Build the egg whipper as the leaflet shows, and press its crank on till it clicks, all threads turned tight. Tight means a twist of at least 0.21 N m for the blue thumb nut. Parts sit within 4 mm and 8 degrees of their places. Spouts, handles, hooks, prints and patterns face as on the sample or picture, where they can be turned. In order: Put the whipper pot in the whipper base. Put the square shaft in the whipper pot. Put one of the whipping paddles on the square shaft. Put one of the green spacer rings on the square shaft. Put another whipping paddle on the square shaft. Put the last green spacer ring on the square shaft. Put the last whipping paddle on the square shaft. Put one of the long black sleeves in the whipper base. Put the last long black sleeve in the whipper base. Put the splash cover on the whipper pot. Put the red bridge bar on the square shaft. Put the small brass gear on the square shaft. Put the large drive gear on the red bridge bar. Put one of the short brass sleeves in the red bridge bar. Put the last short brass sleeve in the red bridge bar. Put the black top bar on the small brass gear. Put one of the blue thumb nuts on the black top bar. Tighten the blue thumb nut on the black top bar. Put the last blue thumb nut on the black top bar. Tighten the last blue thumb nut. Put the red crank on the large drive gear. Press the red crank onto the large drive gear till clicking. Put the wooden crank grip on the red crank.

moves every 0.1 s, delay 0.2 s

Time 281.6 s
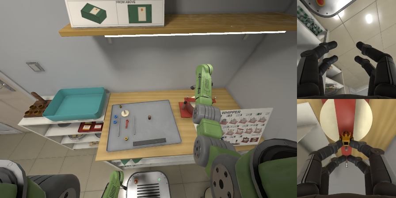C551 R608655383539592498504500600012t519486647i518514646m482508645r482492644e564606309 L433770249477597489455479413040t518528647i518472647m482472647r482528647e449647211

R500505499
R500504499
hold
R499499499500499500500
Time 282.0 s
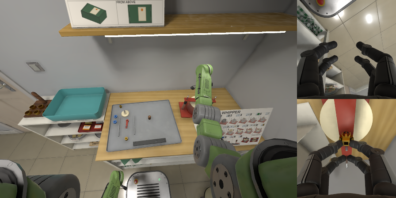C551 R609657383539592498504500600012t519486647i518514646m482508645r482492644e565607310 L433770249477597489455479413040t518528647i518472647m482472647r482528647e449647211

hold
hold
R499500498i500494498
R499501498
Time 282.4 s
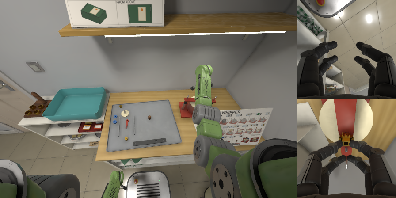C551 R609657383539592499503500600012t519486647i518514646m482508645r482492644e564607310 L433770249477597489455479413040t518528647i518472647m482472647r482528647e449647211

R498503499
R498505499499500500500t500504498i500496499
R498504499t500501499i500498499
Rt500499500i500501500m500501500
